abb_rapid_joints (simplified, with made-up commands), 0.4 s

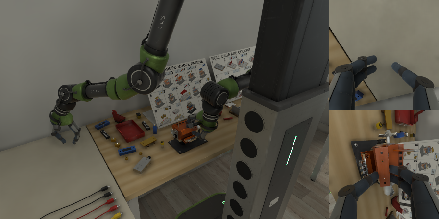R joints -92 -8 95 -5 -86 90, 179 110 882, 71 3 -71, 71 2 71, 18, tips 0 -18 145, 12 17 146, -12 17 146. L joints 42 14 65 -20 -44 -147, 447 586 839, -1 -3 -100, 43 90 -3, 30, tips 0 25 145, 12 -23 146, -12 -23 146. Torso joints 782. Base. Camera -440 581 1421, 76 -42 -50, -49 -87 -3
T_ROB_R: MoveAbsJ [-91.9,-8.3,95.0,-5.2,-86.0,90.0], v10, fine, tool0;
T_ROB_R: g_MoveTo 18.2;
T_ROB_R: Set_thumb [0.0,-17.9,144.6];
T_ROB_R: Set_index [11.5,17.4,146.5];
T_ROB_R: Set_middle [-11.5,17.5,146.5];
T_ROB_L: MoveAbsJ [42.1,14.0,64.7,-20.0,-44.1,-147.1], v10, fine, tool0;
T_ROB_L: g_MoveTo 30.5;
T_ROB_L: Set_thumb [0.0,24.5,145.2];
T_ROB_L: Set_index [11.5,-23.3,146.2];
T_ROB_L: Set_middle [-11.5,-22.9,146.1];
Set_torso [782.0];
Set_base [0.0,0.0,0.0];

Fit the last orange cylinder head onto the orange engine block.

T_ROB_R: MoveAbsJ [-94.6,-9.3,98.5,-5.1,-88.7,92.5], v40, fine, tool0;
T_ROB_R: g_MoveTo 24.8;
T_ROB_R: Set_thumb [0.0,-20.4,144.5];
T_ROB_R: Set_index [11.5,20.3,146.3];
T_ROB_R: Set_middle [-11.5,20.4,146.3];
T_ROB_L: MoveAbsJ [27.8,10.6,70.4,-32.4,-63.9,-114.7], v300, fine, tool0;
T_ROB_L: g_MoveTo 30.4;
T_ROB_L: Set_index [11.5,-22.5,146.1];
Set_base [0.1,0.1,0.0];
